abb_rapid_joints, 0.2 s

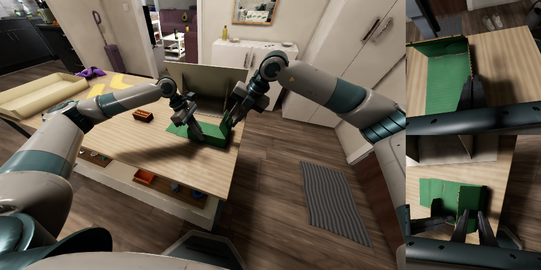R joints 86 28 -73 103 -88 85 -94, 600 -21 109, 6 34 -94, -18 -92 -35, 22. L joints 74 44 -71 110 100 -75 -38, 551 99 42, -9 -52 -85, -98 18 -1, 2. Torso joints 530. Base. Camera 134 15 497, 68 13 -72, 19 -98 0
T_ROB_R: MoveAbsJ [85.9,28.1,-73.5,103.2,-88.5,84.8,-94.5], vmax, fine, tool0;
T_ROB_R: g_MoveTo 21.8;
T_ROB_L: MoveAbsJ [74.1,43.9,-71.3,109.6,100.5,-74.9,-38.4], vmax, fine, tool0;
T_ROB_L: g_MoveTo 2.0;
Set_torso [530.4];
Set_base [0.0,0.0,0.0];

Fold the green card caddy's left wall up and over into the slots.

T_ROB_R: MoveAbsJ [86.4,23.4,-77.0,99.6,-90.5,87.6,-93.4], vmax, fine, tool0;
T_ROB_R: g_MoveTo 50.8;
T_ROB_L: MoveAbsJ [73.7,43.8,-71.4,109.1,100.8,-75.0,-39.1], vmax, fine, tool0;
T_ROB_L: g_MoveTo 0.0;
Set_base [0.0,0.1,0.0];
